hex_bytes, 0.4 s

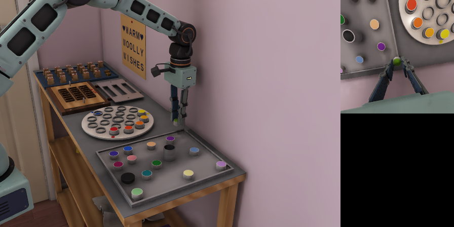R 39 501 999, 0 100 0, -56 0 83, 26. Camera 568, 1 44 90, 100 -3 0

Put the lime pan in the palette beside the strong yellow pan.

8D4B6F72F7FD7F3764E17
